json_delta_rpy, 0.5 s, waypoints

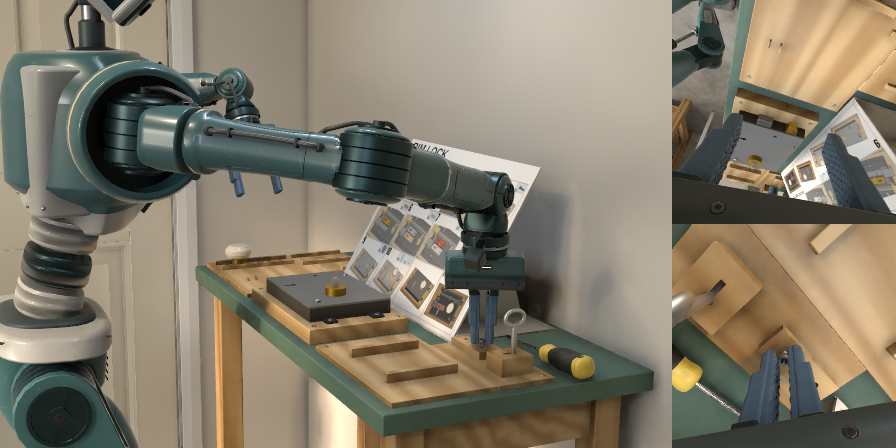R 521 -291 32, 0 1 -100, -89 46 0, 10. L 374 283 169, 6 -47 -88, 99 14 -1, 69. Base. Camera -223 -1515 477, 38 90 -20, 92 -39 0

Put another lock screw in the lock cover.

{"right": {"position": {"x": -17.9, "y": 60.4, "z": 36.4}, "rotation": {"roll": -0.1, "pitch": -0.1, "yaw": 37.4}, "grip": 0.00}, "left": {"position": {"x": 0.1, "y": -0.6, "z": 0.3}, "rotation": {"roll": 0.1, "pitch": -0.2, "yaw": -0.3}}, "base": {"forward": -0.1, "left": 0.2, "turn_left": 0.0}}
